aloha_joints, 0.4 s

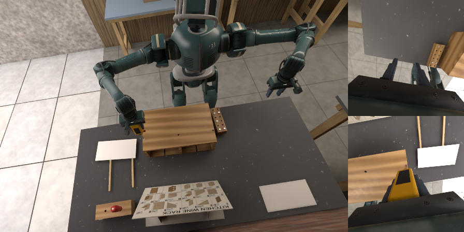R joints 107 66 -95 96 -83 100 26, 451 -375 296, 1 -1 -100, 6 -100 1, 42. L joints 127 71 -109 114 -73 100 42, 378 336 317, 0 0 -100, 0 -100 0, 44. Torso joints 428. Base. Camera 862 -168 1105, -49 -2 -87, 11 99 -8
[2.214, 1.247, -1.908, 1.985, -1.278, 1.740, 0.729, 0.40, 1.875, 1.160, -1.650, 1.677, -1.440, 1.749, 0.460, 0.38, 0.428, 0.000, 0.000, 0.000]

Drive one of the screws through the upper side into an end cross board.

[2.213, 1.239, -1.908, 1.979, -1.276, 1.740, 0.730, 0.40, 1.855, 1.164, -1.657, 1.672, -1.440, 1.729, 0.443, 0.29, 0.427, 0.000, 0.000, 0.000]
